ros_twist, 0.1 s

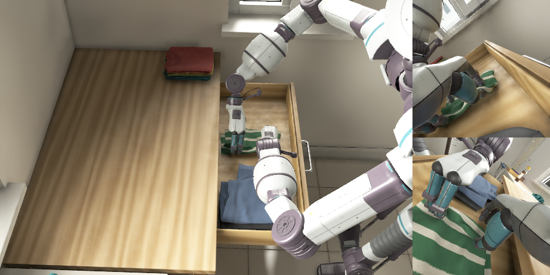R 531 -340 46, 1 12 -99, 7 99 12, 54, tips 21 21 153, 30 95 154, 5 95 155. L 401 -330 38, -2 -28 -96, 6 96 -28, 0, tips 23 -51 152, 30 -71 154, 6 -68 153. Base. Camera 682 1061 1618, -1 -67 -74, -100 1 1

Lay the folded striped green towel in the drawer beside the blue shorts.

right_twist: {linear: {x: 0.000, y: 0.000, z: 0.000}, angular: {x: 0.00, y: 0.00, z: 0.00}}
right_gripper: {position: 0.064}
right_thumb: {thumb_x: 0.000, thumb_y: 0.000, thumb_z: 0.000}
right_index: {index_x: 0.000, index_y: 0.000, index_z: 0.000}
right_middle: {middle_x: 0.000, middle_y: 0.000, middle_z: 0.000}
left_twist: {linear: {x: 0.000, y: 0.000, z: 0.000}, angular: {x: 0.00, y: 0.00, z: 0.00}}
left_gripper: {position: 0.000}
left_thumb: {thumb_x: 0.000, thumb_y: 0.000, thumb_z: 0.000}
left_index: {index_x: 0.000, index_y: 0.000, index_z: 0.000}
left_middle: {middle_x: 0.000, middle_y: 0.000, middle_z: 0.000}
cmd_vel: {linear: {x: 0.000, y: 0.000}, angular: {z: 0.00}}
